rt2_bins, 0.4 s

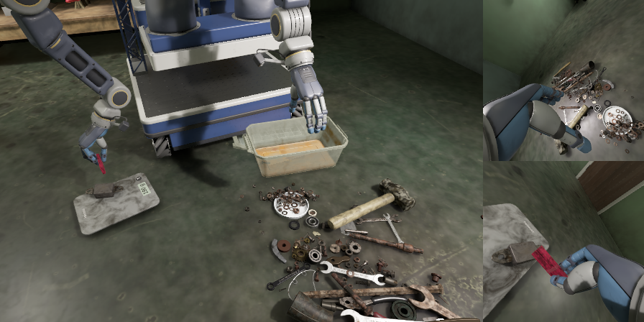R 327 -448 95, 0 0 -100, 18 -98 0, 3, tips 13 29 104, 17 45 106, 4 45 105, -11 38 102. L 634 67 278, 0 0 -100, -100 0 0, 81, tips 13 10 103, 18 -89 104, 3 -89 105, -11 -90 102. Camera 1187 -274 666, -74 25 -62, 35 94 -5

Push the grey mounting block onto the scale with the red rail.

0 108 114 92 127 128 107 255 128 128 128 128 128 128 128 128 128 128 128 128 128 128 128 128 128 128 0 128 128 128 128 128 128 128 128 128 128 128 128
